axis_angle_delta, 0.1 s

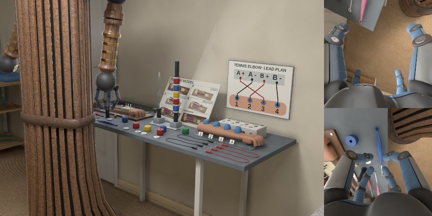R 402 12 110, 0 1 -100, -34 94 1, 45, tips 0 -32 179, 31 0 178, 0 32 179, -32 0 179. L 463 521 199, 9 -7 -99, -64 -77 -1, 195, tips 0 110 179, 110 0 179, 0 -110 179, -110 0 179. Base. Camera -1783 -1255 706, 90 37 -23, 38 -92 1

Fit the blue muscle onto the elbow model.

right position: -1.2 -0.4 -1.1; rotation: -0.07 -0.01 1.00 7.0; gripper: 4.5; thumb: 0.0 0.0 0.0; index: 0.0 0.0 0.0; middle: 0.0 0.0 0.0; ring: 0.0 0.0 0.0
left position: 0.0 0.0 0.0; rotation: 1.00 0.04 -0.03 0.1
base: 0.0 0.0 0.0
